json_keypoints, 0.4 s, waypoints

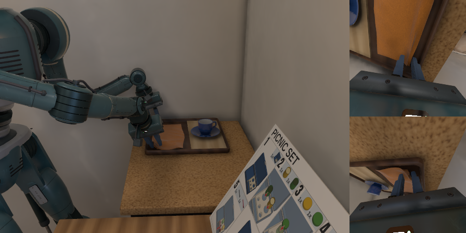R 415 243 29, 17 52 -84, -94 -17 -30, 20. L 365 439 24, 30 7 -95, -92 -22 -31, 20. Camera 719 -799 549, -20 91 -36, 98 21 -2
{"right": {"points": [394.9, 179.8, 129.3, 434.1, 246.0, 35.1, 396.3, 239.3, 23.2]}, "left": {"points": [328.8, 430.4, 138.4, 346.6, 434.8, 18.2, 383.2, 443.5, 30.4]}}

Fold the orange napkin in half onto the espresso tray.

{"right": {"points": [375.6, 168.3, 193.8, 445.9, 238.7, 114.3, 368.0, 227.2, 81.1]}, "left": {"points": [305.8, 426.3, 203.8, 315.1, 428.4, 76.7, 391.3, 446.8, 111.5]}}
